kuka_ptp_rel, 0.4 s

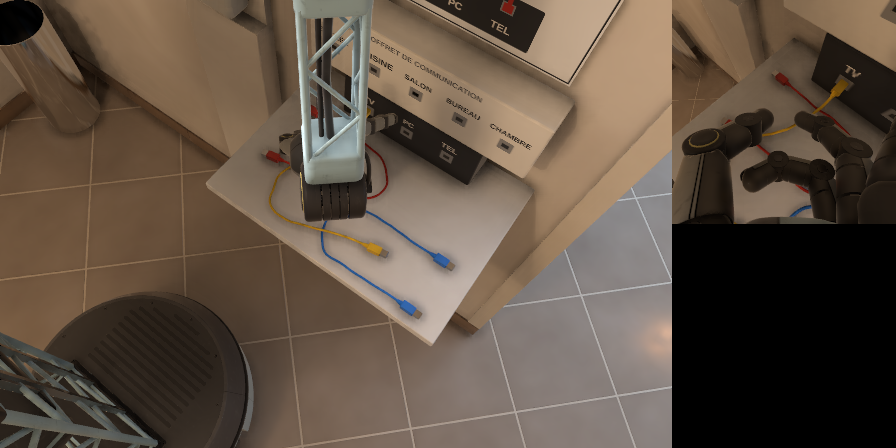R joints 29 73 -14 111 -76 -63 92, 596 -196 976, 56 52 -65, 66 -75 -3, 23, tips 0 -24 175, 30 126 156, 0 22 178, -30 -25 120. Torso joints 859. Camera 163 -539 1780, 35 24 -91, 60 -80 2

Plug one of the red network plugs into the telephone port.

PTP_REL {A1 -2.28, A2 0.88, A3 -3.30, A4 -4.97, A5 -14.07, A6 -2.10, A7 0.79}
